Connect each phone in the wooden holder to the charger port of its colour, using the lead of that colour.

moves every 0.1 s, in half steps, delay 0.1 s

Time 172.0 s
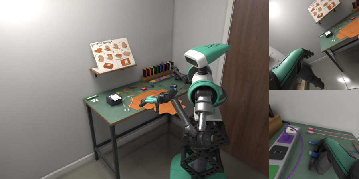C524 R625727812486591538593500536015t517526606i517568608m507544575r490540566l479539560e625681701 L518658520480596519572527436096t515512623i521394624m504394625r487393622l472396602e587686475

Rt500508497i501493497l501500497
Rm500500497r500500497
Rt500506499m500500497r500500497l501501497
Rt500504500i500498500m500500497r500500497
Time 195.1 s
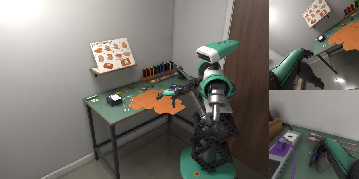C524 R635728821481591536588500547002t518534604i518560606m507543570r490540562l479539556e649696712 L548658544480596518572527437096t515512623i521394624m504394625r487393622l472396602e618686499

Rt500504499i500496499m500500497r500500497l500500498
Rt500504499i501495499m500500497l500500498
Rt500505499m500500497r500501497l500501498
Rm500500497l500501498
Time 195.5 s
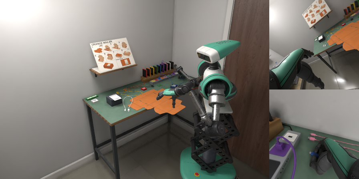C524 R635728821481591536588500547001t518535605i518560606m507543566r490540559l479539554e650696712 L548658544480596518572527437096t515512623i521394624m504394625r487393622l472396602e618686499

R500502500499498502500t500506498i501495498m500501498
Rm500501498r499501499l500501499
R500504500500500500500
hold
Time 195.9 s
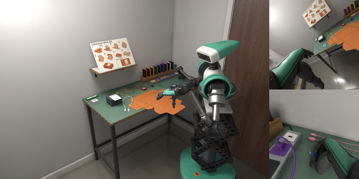C524 R635728821481591535588500548002t518535605i519559607m507544563r490542557l478541552e650696712 L548658544480596518572527437096t515512623i521394624m504394625r487393622l472396602e618686499

Rm500501499r500501499l500501499
hold
R500500500t501507497i501493497r500501499
R502490501t501508497i501492497
R502474501
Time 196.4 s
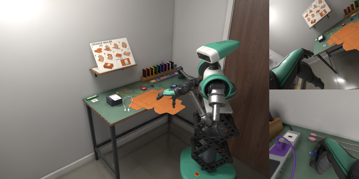C524 R635727821481592535588500548002t518535605i519559607m507545562r490543556l478542551e650696712 L548658544480596518572527437096t515512623i521394624m504394625r487393622l472396602e618686499

R503454500t500506498i500494498
R504438495t500503499i500497498
R507418490m500500501
R510400487e506486515
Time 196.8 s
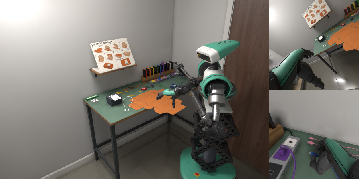C524 R636715820481591536588500548002t518535606i518559607m507545562r490543556l478542551e649695713 L548658544480596518572527437096t515512623i521394624m504394625r487393622l472396602e618686499

R509392484500496497500t500504498i501496498
R506394482497490490500t500505498i501495498
R495414484494480481500t500506497i501494497
R481436486494470471500i501493497
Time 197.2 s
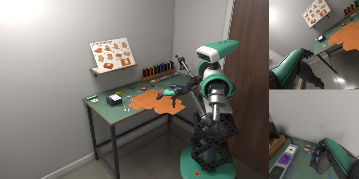C524 R637694817485593533584495554002t518535606i518560607m507545563r490543556l478542551e651691717 L548658544480596518572527437096t515512623i521394624m504394625r487393622l472396602e618686499

R472452487493462462500i501494497
R470460487492458457500t501503499i501496498
R469464484491458456500
R469466484491458456500t500503499
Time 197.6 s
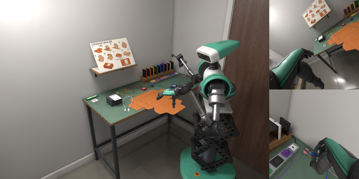C524 R631685813505596526560476576002t518535606i518559607m507545563r490543556l478542551e654688720 L548658544480596518572527437096t515512623i521394624m504394625r487393622l472396602e618686499

R469468484491460456500r500500501e524478518
R470470483491462456500
R472472481490464453500t500504498
R472472481489464452500t500503498
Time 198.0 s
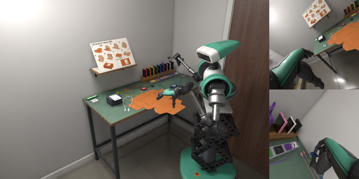C524 R626678810531592525526467591002t518535606i519559607m507545563r490543557l478542551e659683724 L548658544480596518572527437096t515512623i521394624m504394625r487393622l472396602e618686499

R472474481489466452500l501500501
R473474482490466450500
R474476481490468450500
R476478479488470449500
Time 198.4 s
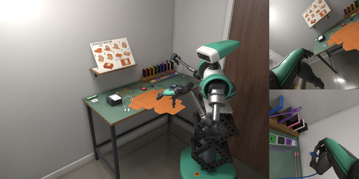C524 R621673806556577529491471595002t518535606i519559607m507545563r490543557l479542552e661677727 L548658544480596518572527437096t515512623i521394624m504394625r487393622l472396602e618686499

R476480479488472449500
R477482480488472449500
R479482482488474449500e508464516
R480484483489476452500e508462516
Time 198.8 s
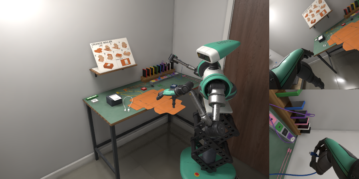C524 R617668802576554537464488593002t518535606i519559607m507545563r490543557l479542552e662670731 L548658544480596518572527437096t515512623i521394624m504394625r487393622l472396602e618686499

R485486486492482464500e504474511
R492492491495488476500
R496496495497494488500
R498498499
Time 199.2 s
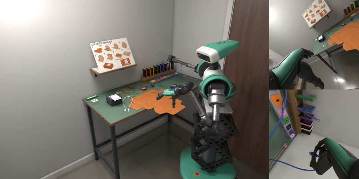C524 R615666800581540542454500589002t518535606i519559607m507545563r490543557l479542552e663666732 L548658544480596518572527437096t515512623i521394624m504394625r487393622l472396602e618686499

hold
hold
hold
hold
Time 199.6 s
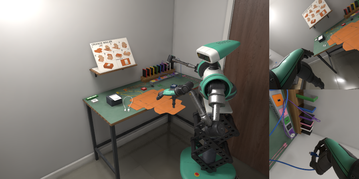C524 R615665800581540542454500589002t518535606i519559607m507545563r490543557l479542552e663666732 L548658544480596518572527437096t515512623i521394624m504394625r487393622l472396602e618686499

B500496504
B502486516
B504472532
B507461544
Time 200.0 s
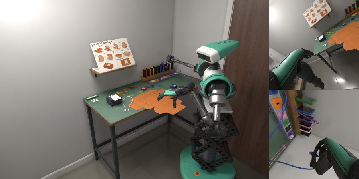C524 R606664802579540546450500586002t518535606i519559607m507545563r490543557l479542552e658666738 L551659543479596518575528440096t515512623i521394624m504394625r487393622l472396602e623686503

B507457547
B506462541
B504474528
B502489513
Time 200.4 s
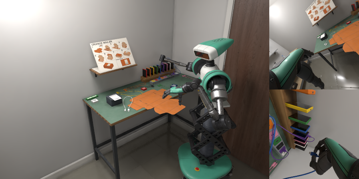C524 R584667814574540554440501580002t518535606i519559607m507545563r490543557l479542552e643666753 L560658551477596514582527449096t515512623i521394624m504394625r487393622l472396602e636686516

hold
hold
R502496497
hold
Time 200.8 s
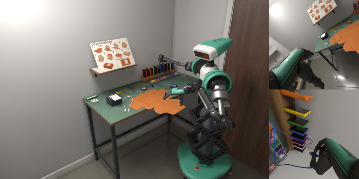C524 R583665811573540555440500580002t518535606i519559607m507545563r490543557l479542552e642666753 L560659547477596515582528450096t515512623i521394624m504394625r487393622l472396602e636686516

hold
hold
hold
hold
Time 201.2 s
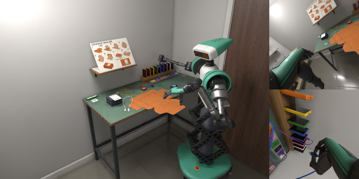C524 R583665812573540555440500580002t518535606i519559607m507545563r490543557l479542552e642666753 L560658549477596515582527450096t515512623i521394624m504394625r487393622l472396602e636686516

hold
hold
hold
hold
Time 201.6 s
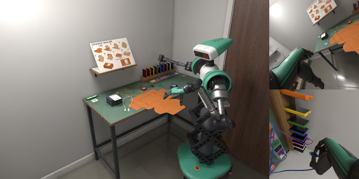C524 R583665812573540555440500580002t518535606i519559607m507545563r490543557l479542552e642666753 L560658549477596515582527450096t515512623i521394624m504394625r487393622l472396602e636686516

hold
R488504526
R475510556
R463514585t501504499
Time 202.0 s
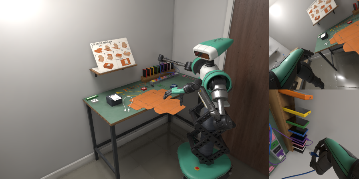C524 R581666817573540555440500580002t518535606i519559607m507545563r490543557l479542552e639666753 L560658548477596515582527450096t515512623i521394624m504394625r487393622l472396602e636686516

R457520598499500502500i501495497r500500499l500500499
R456526592t501505498i501494497
R459530577t501506497i501493496
R469534554t501508497
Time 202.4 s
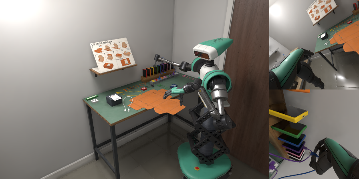C524 R572672836574541553441501581002t519535606i519559607m507545563r490543556l478542551e623664749 L560658549477596515582527450096t515512623i521394624m504394625r487393622l472396602e636686516

R476538535t501509496i502492495
R484532521i502492495
R492522511
R496510505t500507497i500492496m500500499
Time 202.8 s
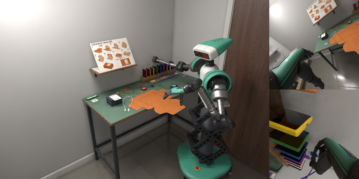C524 R569678841573541554440501580002t519535606i519559607m507545563r490543556l478542551e616663746 L560658548477596515582527450096t515512623i521394624m504394625r487393622l472396602e636686516

Rt500504498i500495497r500501499
Ri500496498
Rt500503499m500500501r499500500
R500500500500498500500t500504499
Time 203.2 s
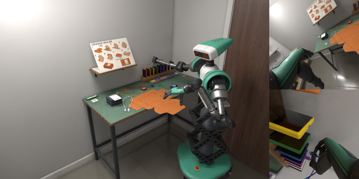C524 R569679841573541555440500580002t519535606i518559607m507545562r490543556l478542551e616663746 L560658548477596515582527450096t515512623i521394624m504394625r487393622l472396602e636686516

R500506503498496493500t500504498
R500512503495494486500i501495498
R500514500496494489500m500500499
R500510500
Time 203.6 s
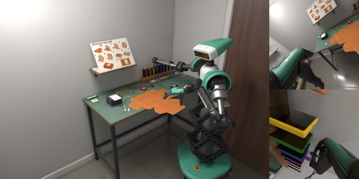C524 R569681842574537556437506578002t519535606i518559607m507545563r489543556l478542551e616664746 L560658548477596515582527450096t515512623i521394624m504394625r487393622l472396602e636686516

R502508501
R500508500
hold
R500504500
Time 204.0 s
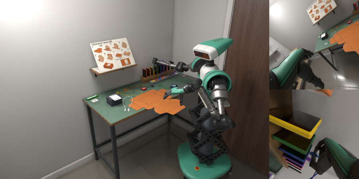C524 R569682842573537557437506578002t519535606i518559607m507545562r489543556l478542551e616664746 L560658548477596515582527450096t515512623i521394624m504394625r487393622l472396602e636686516

R502504501
R503502502
R500502500t500506498i501494497
R497502498t500507497i501493496
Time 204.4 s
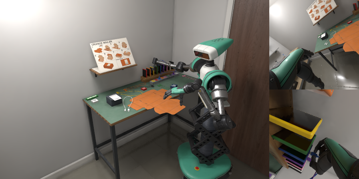C524 R569682842573537557437506577002t518535606i518559608m507545562r489543556l478542551e616664746 L560658548477596515582527450096t515512623i521394624m504394625r487393622l472396602e636686516

R498502499t500508496
R502502501t501509496i502491495
Rt501510495i502490494
R500502500t501511495
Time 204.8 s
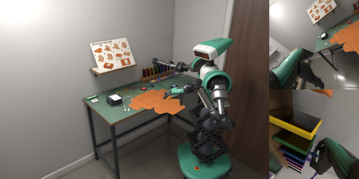C524 R569682842573537557437506577002t518535606i518559608m507545562r489543556l478542551e616664746 L560658548477596515582527450096t515512623i521394624m504394625r487393622l472396602e636686516

hold
R500502500
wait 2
R502502501t502515492i503486491
R502502501502500501500t502516491
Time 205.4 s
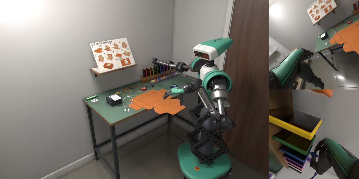C524 R569682842573537557437506578002t518535606i518559608m507545562r489543556l478542551e616664746 L560658548477596515582527450096t515512623i521394624m504394625r487393622l472396602e636686516

R502504501505500504500i503485490
R502506501505500504500
R502506501505500504500
R502508501
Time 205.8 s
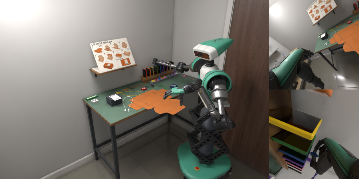C524 R569683842572537558437502577001t517536606i520559608m507545562r489543556l478542551e617665746 L560658548477596515582527450096t515512623i521394624m504394625r487393622l472396602e636686516

R502506501502502501500
hold
R503506500500500500500
hold
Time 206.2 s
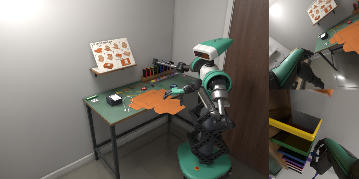C524 R569683842572537558437500578001t517536606i520559608m507545562r489543556l478542551e618665746 L560658548477596515582527450096t515512623i521394624m504394625r487393622l472396602e636686516

R502506501
hold
hold
hold
